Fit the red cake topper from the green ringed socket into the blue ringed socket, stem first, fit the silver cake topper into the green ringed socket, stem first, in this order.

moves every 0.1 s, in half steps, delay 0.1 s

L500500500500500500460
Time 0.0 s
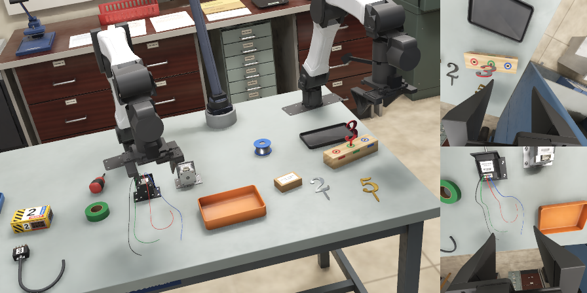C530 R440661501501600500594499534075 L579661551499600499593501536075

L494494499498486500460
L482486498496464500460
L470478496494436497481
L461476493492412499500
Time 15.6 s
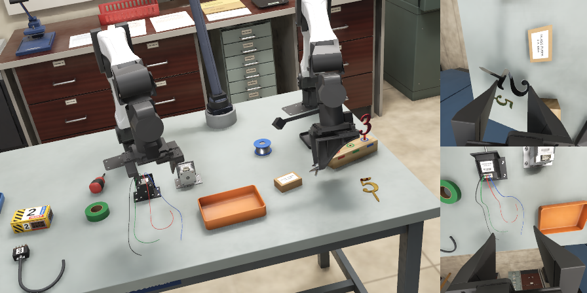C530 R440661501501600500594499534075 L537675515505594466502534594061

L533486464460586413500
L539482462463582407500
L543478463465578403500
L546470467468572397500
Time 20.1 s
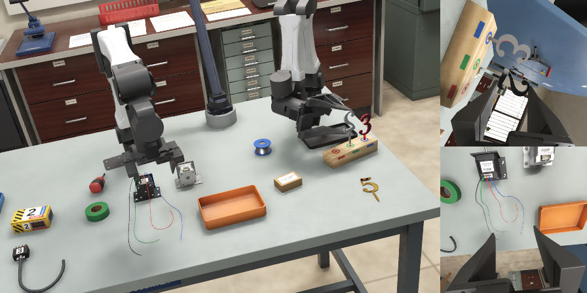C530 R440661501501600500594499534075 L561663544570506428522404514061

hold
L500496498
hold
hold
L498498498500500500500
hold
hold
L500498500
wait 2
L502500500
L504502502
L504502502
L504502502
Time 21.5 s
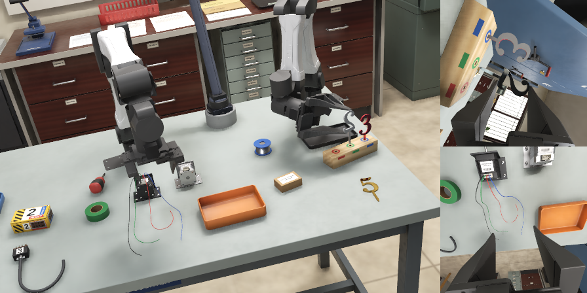C530 R440661501501600500594499534075 L561663544570505429522404515061

L504500500500498500500
L502500500
L502500500500500500500
hold
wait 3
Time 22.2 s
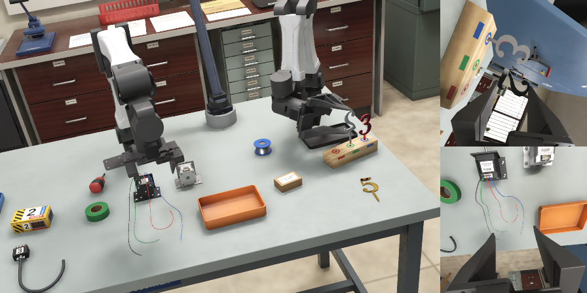C530 R440661501501600500594499534075 L562663544570506429522404514061

L500508500504500498500
L498516500506500497500
L498518500
L498516500506500497500
L500510500
hold
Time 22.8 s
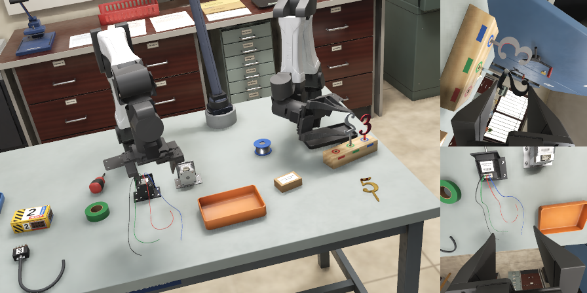C530 R440661501501600500594499534075 L562665544570506429521403513061

hold
L500496500500500502500
L502486502496500503500
L502484502
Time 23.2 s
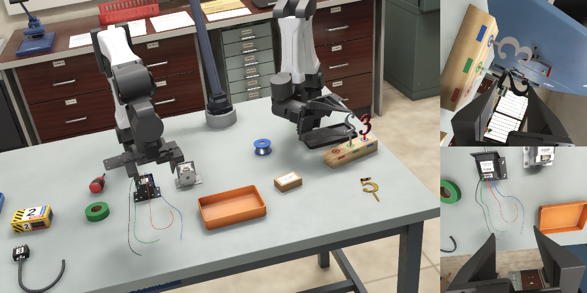C530 R440661501501600500594499534075 L562664544571506429521403513061

hold
hold
L500502500
hold
hold
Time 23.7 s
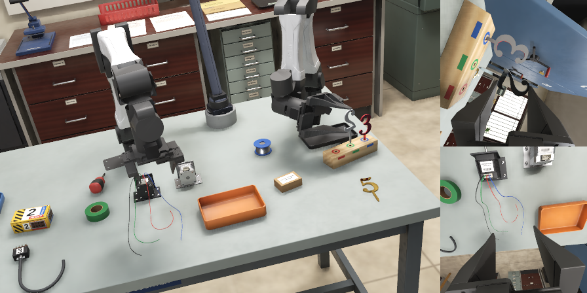C530 R440661501501600500594499534075 L562662544571505429522404515061

hold
L500514498504500498500
L500524498508500497500
L500528498510500497500
L498522498
L498514498504500498500
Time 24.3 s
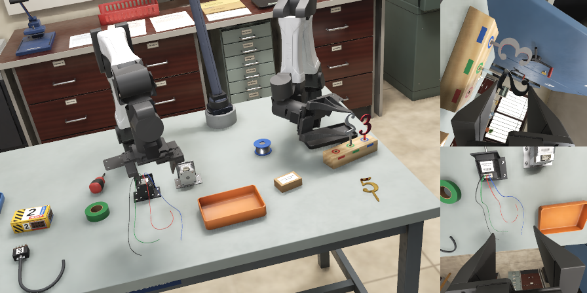C530 R440661501501600500594499534075 L562665544571507430520403511061

hold
hold
L500500500
hold
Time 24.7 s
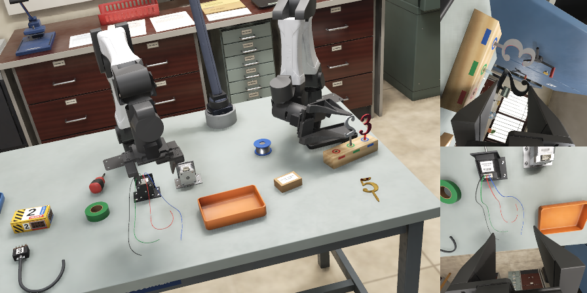C530 R440661501501600500594499534075 L562667544571507430520402510061

hold
L498500498493504505500
L497500494482506512500
L497506494480508516500
L498512496480508516500
L500520496484506512500
L499528494493506507500
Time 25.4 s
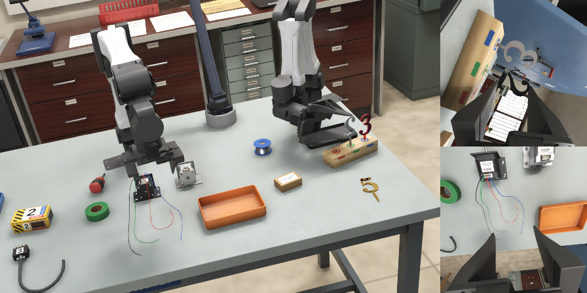C530 R440661501501600500594499534075 L562667544569507428523404513061

L499524492
hold
hold
hold
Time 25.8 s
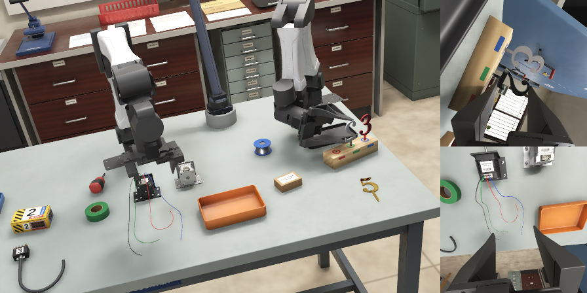C530 R440661501501600500594499534075 L563671544569507427525404515061

hold
L497506496500502502510
L497506496500502502509
hold
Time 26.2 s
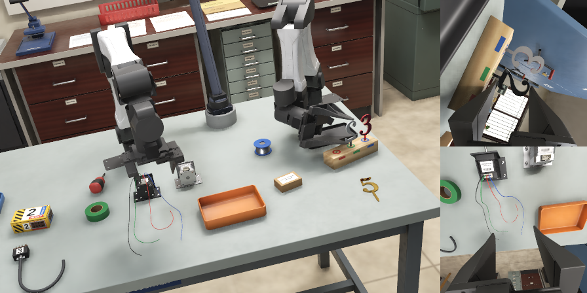C530 R440661501501600500594499534075 L562671544568506427525404515070

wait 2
L498502498500502502500
L498502502500500502500
L499504512500496500500
L497502526504494497500
L495496540509492493500
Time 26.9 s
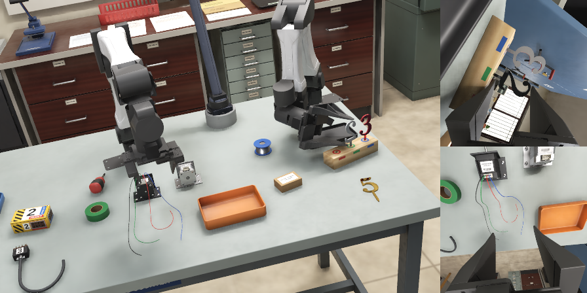C530 R440661501501600500594499534075 L562671545568507427525404515070

L492478549509492489506
L490452553510494487500
L488428553508494485500
L484412550506496487500
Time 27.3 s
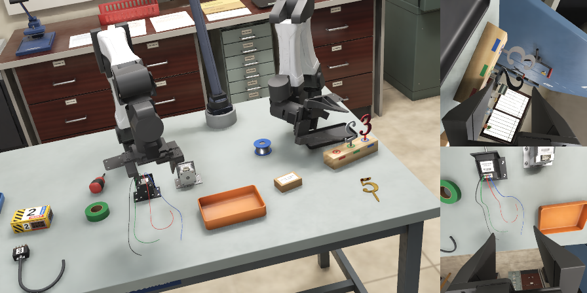C530 R440661501501600501594499534075 L560667550569506428523404514075

L484410546503498488500
L487424541503500490500
L490446531503500492500
L495470522
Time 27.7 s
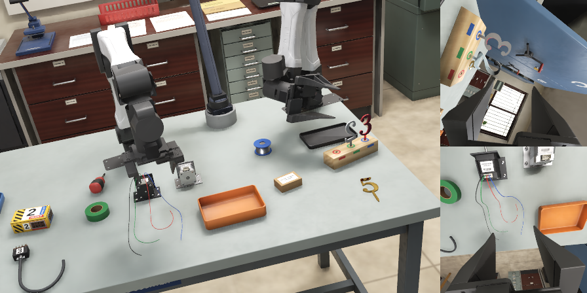C530 R440661501501600500594499534075 L556653555568502427523404518075

L501488512505498495500
hold
hold
L503500504504498497500
hold
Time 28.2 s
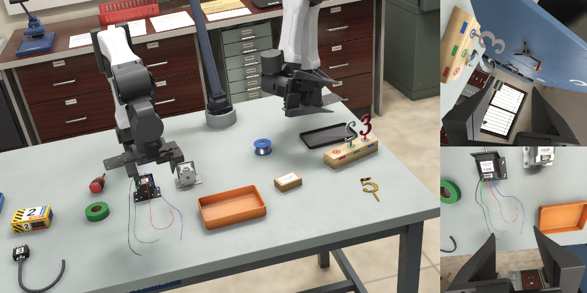C530 R440661501501600500594499534075 L556651557568502427522404518075

hold
hold
hold
hold
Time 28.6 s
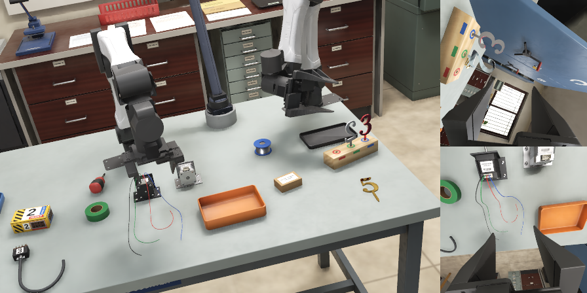C530 R440661501501600500594499534075 L556651557568502427521404517075

hold
hold
hold
hold
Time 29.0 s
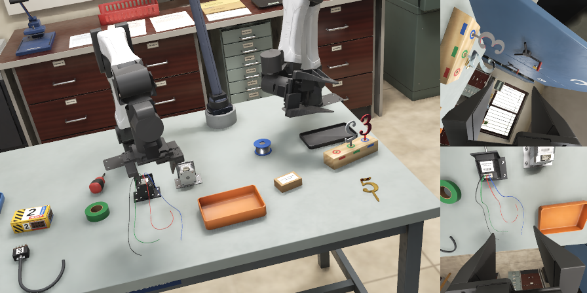C530 R440661501501600500594499534075 L556651557568502427521404517075

hold
hold
hold
hold
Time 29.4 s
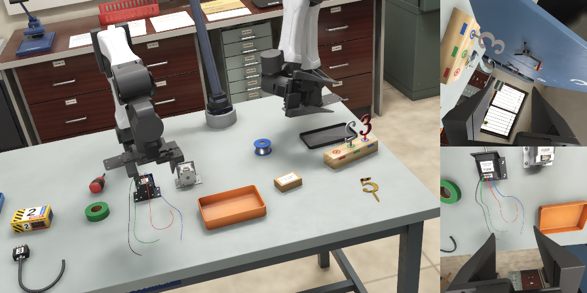C530 R440661501501600500594499534075 L556651557568502427521404517075

done
